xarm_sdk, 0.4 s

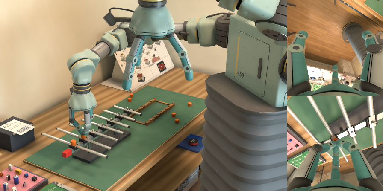R 538 -319 126, 1 0 -100, -91 41 -1, 0, tips 0 -5 147, 7 5 147, -6 5 147. L 523 229 535, 0 0 -100, 0 -100 0, 142, tips 0 82 147, 71 -41 147, -71 -41 147. Base. Camera 911 1122 906, -35 -85 -40, -92 38 1
right.set_servo_cartesian([538.3, -318.5, 125.9, -179.3, 0.3, -114.4])
right.set_gripper_position(0)
right.move_thumb(0.0, -4.7, 146.6)
right.move_index(7.3, 5.1, 147.1)
right.move_middle(-5.5, 5.3, 146.6)
left.set_servo_cartesian([523.1, 229.2, 534.8, 179.9, 0.0, 0.0])
left.set_gripper_position(850)
left.move_thumb(0.0, 82.0, 146.6)
left.move_index(71.1, -41.0, 146.5)
left.move_middle(-71.1, -41.0, 146.5)
base.move(0.0, 0.0, 0.0)

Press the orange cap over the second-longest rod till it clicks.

right.set_servo_cartesian([535.4, -320.4, 142.4, -179.8, -0.1, -114.3])
right.set_gripper_position(105)
right.move_thumb(0.0, -18.2, 146.5)
right.move_index(16.3, 9.4, 146.5)
right.move_middle(-16.1, 9.4, 146.5)
left.set_servo_cartesian([526.9, 227.5, 533.9, 180.0, 0.1, 0.0])
base.move(0.3, 0.0, 0.0)
